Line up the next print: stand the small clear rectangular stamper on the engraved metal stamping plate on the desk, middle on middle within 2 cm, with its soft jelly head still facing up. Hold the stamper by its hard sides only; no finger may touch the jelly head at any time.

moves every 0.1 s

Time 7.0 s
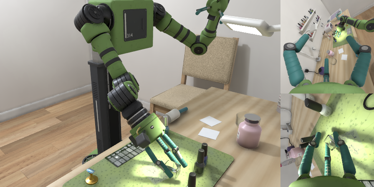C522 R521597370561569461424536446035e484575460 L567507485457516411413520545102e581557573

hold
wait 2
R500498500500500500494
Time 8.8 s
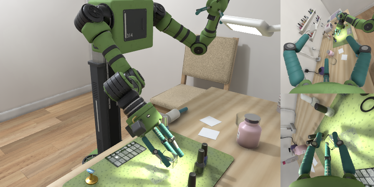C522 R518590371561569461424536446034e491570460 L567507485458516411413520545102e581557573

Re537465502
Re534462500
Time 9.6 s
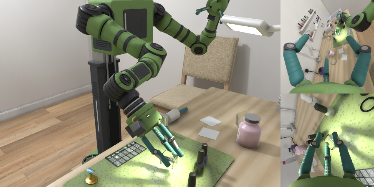C522 R518590371561569461425537446034e510544458 L567507485458516411413520545102e581557573

Re510453486
Re506452484
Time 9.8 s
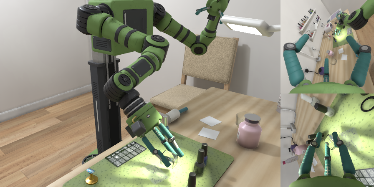C522 R518590371561569461424537446034e512537456 L567507485458516411413520545102e581557573

Re503451484
Re499452483
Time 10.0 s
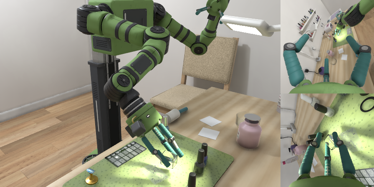C522 R518590371561569461424537446034e513529453 L567507485458516411413520545102e581557573

R500500500e494453480
Re491453480
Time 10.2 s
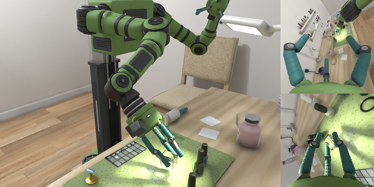C522 R518590371561569461424537446034e512521450 L567507485457516411413520545102e581557573

R496499502500501500500e491462484 Le500500500
R491497506500503500500e495470493
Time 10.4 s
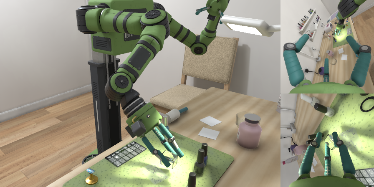C522 R518590371561569461424537446034e511516448 L567507485457516411413520545102e581557573

R480495513500507500500
R467494522500510501500
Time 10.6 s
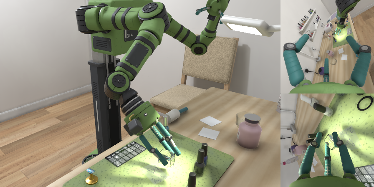C522 R516590373560569459423537448034e510511447 L567507485457516411413520545102e581557573

R458495527500513500500
R453496529500515500500
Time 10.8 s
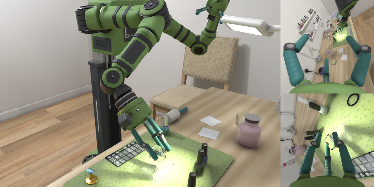C522 R509589377557569455419536453034e511509449 L567507485457516411413520545102e581557573

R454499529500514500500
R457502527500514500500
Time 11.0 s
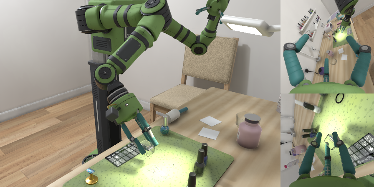C522 R502588382553569450416536460034e512508451 L567507485457516411413520545102e581557573

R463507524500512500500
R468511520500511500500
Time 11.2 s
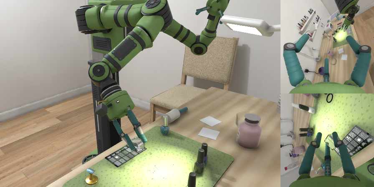C522 R495589386549569446413536467034e513509451 L567507485457516411413520545102e581557573

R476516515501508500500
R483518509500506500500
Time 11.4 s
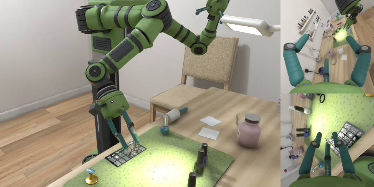C522 R491591390546569444411536472034e513510451 L567507485457516411413520545102e581557573

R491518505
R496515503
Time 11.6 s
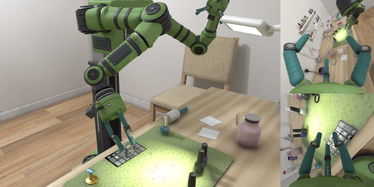C522 R489594391545569443411536474034e512513450 L567507485457516411413520545102e581557573

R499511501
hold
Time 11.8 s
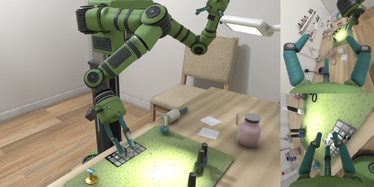C522 R488596391545569443411536474034e512515450 L567507485457516411413520545102e581557573

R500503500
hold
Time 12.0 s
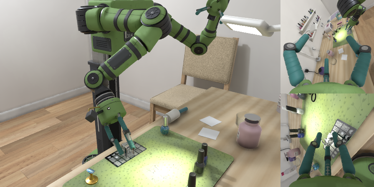C522 R488597391545569443411536474034e512515450 L567507485457516411413520545102e581557573

hold
R500501500500500500518
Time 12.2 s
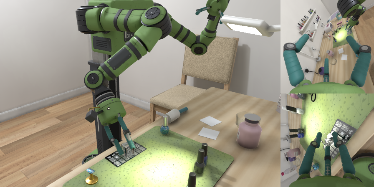C522 R488597391545569443411536474034e512515450 L567507485457516411413520545102e581557573

hold
hold
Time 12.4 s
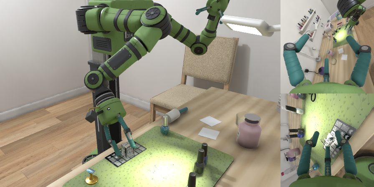C522 R488597391545569443411536474052e512515450 L567507485457516411413520545102e581557573

R500500500
R499498501
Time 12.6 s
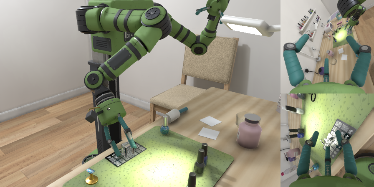C522 R488597391545569443411536474052e512515450 L567507485457516411413520545102e581557573

R498493502
R496486505
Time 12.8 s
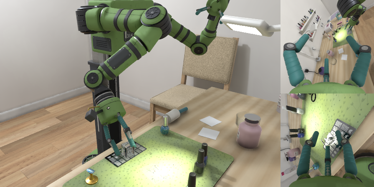C522 R488596391545569443411536474052e512515450 L567507485457516411413520545102e581557573

R493474509
R489464513
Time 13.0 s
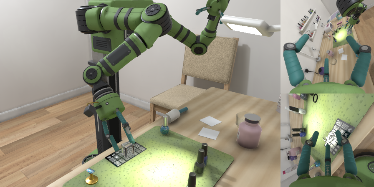C522 R487592393545569443411536474052e512513451 L567507485457516411413520545102e581557573

R487454517
R485452519
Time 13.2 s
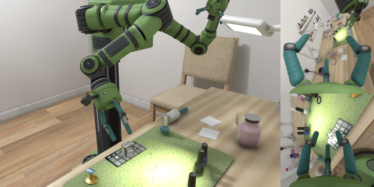C522 R485584396545569442411536474052e513508452 L567507485457516411413520545102e581557573

R487459516
R490470512
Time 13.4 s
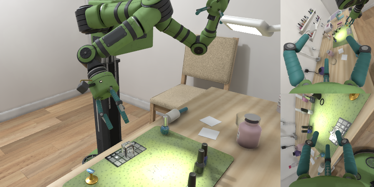C522 R482577399544569442410536474052e513503453 L567507485457516411413520545102e581557573

R495483507
hold
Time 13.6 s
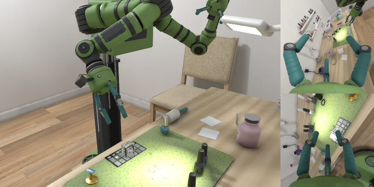C522 R482575400545569443411536474052e513500454 L567507485457516411413520545102e581557573

hold
hold
hold
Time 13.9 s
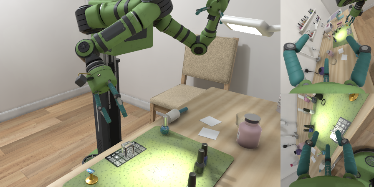C522 R482574400545569443411536474052e513500454 L567507485457516411413520545102e581557573

R499501498498500498500
R498503495496500496500
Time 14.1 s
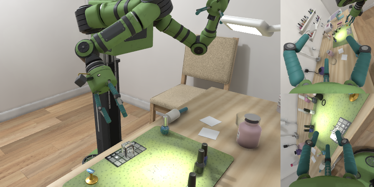C522 R482574400545568442411537474052e512500454 L567507485457516411413520545102e581557573

R496507494492500493500
R494510494488501490500
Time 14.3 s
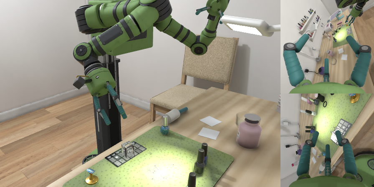C522 R481576398548563439412539472052e511502451 L567507485457516411413520545102e581557573

R492513499484501488500
R492514504482501487500
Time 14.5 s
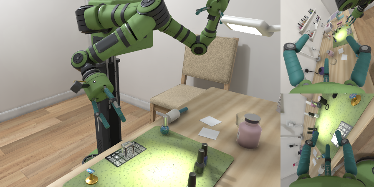C522 R480578398552554433415543469052e509507446 L567507485457516411413520545102e581557573

R493510506486501490500e490540482 Le500499500
R496505504e499532498
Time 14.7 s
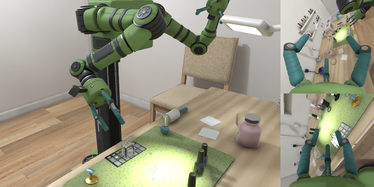C522 R479579399554545429417545466052e507514442 L567507485458516411413520545102e581557573

R499502502496500497500e506527509
R500504504494500496500e503532509
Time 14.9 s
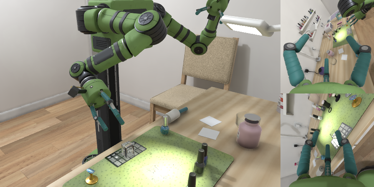C522 R478580399555543428418545465052e507518443 L567507485457516411413520545102e581557573

R499507508490501493500e508560528
R498509511487501490500e509580546
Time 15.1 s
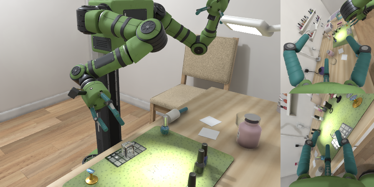C522 R478581400555537425419546463052e508525445 L567507485457516411413520545102e581556573

R501508513488500489500e507577552
R503505513490499491500e502553540
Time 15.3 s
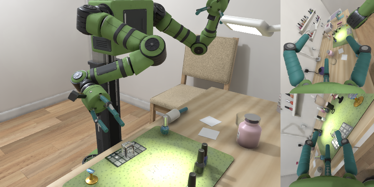C522 R478582402557528423422548459052e510539454 L567507485457516411413520545102e581557573

R503503510492500493500e499530525
R501502505495500496500e498515513
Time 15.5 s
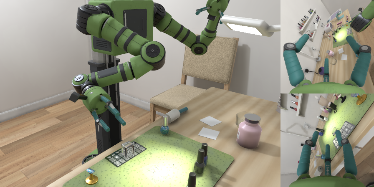C522 R479583404559523422424549457052e510545459 L567507485457516411413520545102e581557573

R500502502
hold
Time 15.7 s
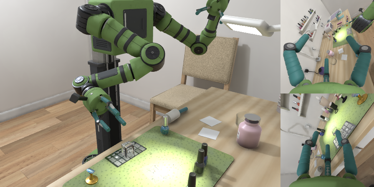C522 R479583404559521422425549456052e510547461 L567507485457516411413520545102e581556573

hold
hold
R503505495
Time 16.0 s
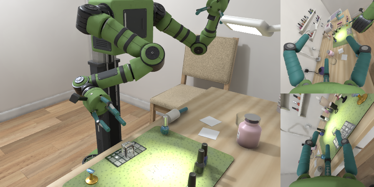C522 R479583404559521422425549456052e510547461 L567507485458516411413520545102e581556573

R506510490
R511517484
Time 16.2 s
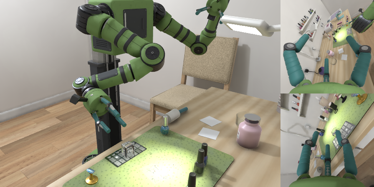C522 R479584403559521422425549456052e510547461 L567507485457516411413520545102e581556573

R513521481
R514522481
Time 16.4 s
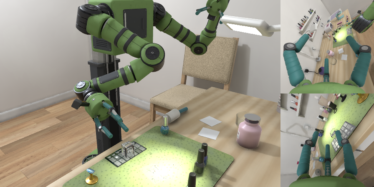C522 R481587400559521422425549456052e510547461 L567507485457516411413520545102e581556573

R513521482
R511518485
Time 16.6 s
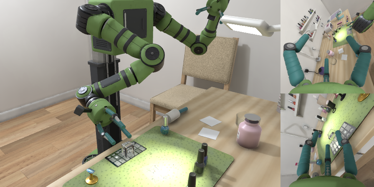C522 R483591397559521422425549456052e509548461 L567507485457516411413520545102e581556573

R509515488
R506511491
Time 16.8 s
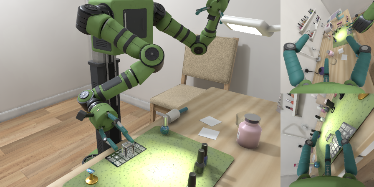C522 R485594395559521422425549456052e509548461 L567507485457516411413520545102e581556573

R504507494
R502504496
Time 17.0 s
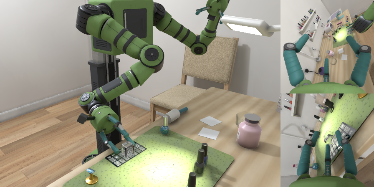C522 R486595393559521422425549456052e509549460 L567507485457516411413520545102e581556573

R502503498
hold
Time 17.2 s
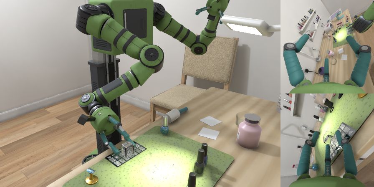C522 R486596393559521422425549456052e509549460 L567507485457516411413520545102e581556573

hold
hold
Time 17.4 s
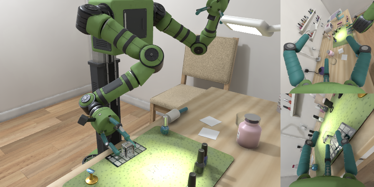C522 R486596393559521422425549456052e509549460 L567507485457516411413520545102e581556573

R500500500500500500477
hold
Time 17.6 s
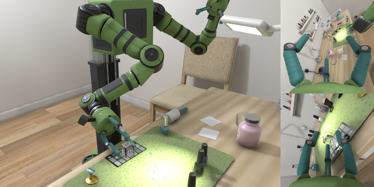C522 R486596393559521422425549456048e509549460 L567507485457516411413520545102e581556573

hold
hold
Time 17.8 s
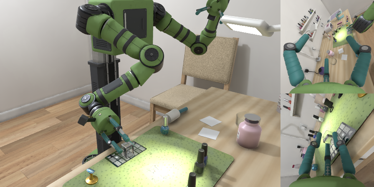C522 R486596393559521422425549456034e509549460 L567507485457516411413520545102e581556573

R500499500
R500496500500500500494
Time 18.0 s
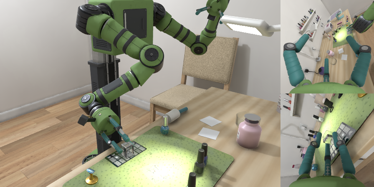C522 R486596393559521422425549456034e509549460 L567507485457516411413520545102e581556573

R500492500
R500487501
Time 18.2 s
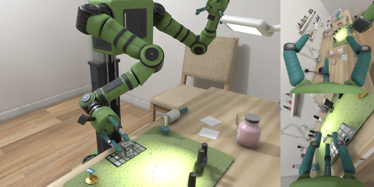C522 R486595393559521422424549456034e509548460 L567507485457516411413520545102e581556573

R500483501
R500483502
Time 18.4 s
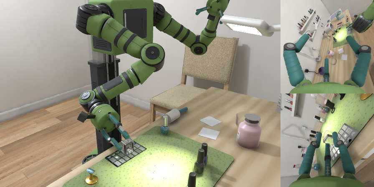C522 R486593393559521422424549456034e510547461 L567507485457516411413520545102e581556573

R499486502
R499492501
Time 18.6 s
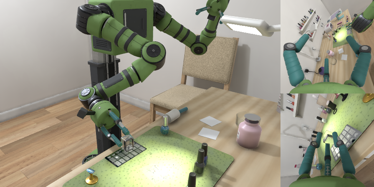C522 R486590393559521422424549457034e511546461 L567507485457516411413520545102e581556573

hold
R500498500
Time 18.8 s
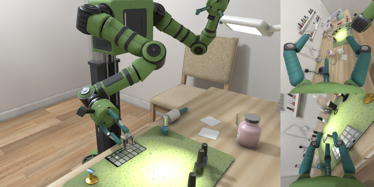C522 R486589394559521422424549456034e511545461 L567507485457516411413520545102e581556573

hold
hold
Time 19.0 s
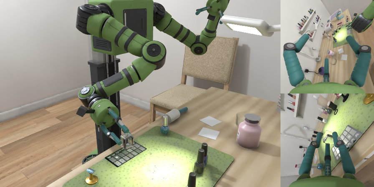C522 R486589393559521422424549456034e511545461 L567507485457516411413520545102e581556573

hold
R501500500502500502500
R501499499505499504500
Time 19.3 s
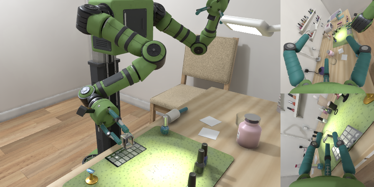C522 R486589394559522422424549457034e511545461 L567507485457516411413520545102e581556573

R501497499509499507500
R501496498513500510500
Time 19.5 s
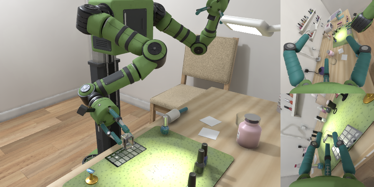C522 R486588393559526423423548458034e512544461 L567507485457516411413520545102e581556573

R502495498516500513500e511471500
R502494497517500514500e512460495
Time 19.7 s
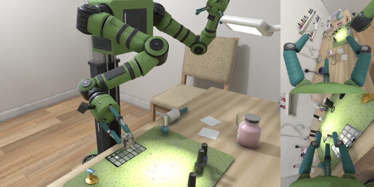C522 R486588393556537426420547462034e513540462 L567507485457516411413520545102e581556573

R503494497518500515500e510454493
R503495497519500515500e508450493
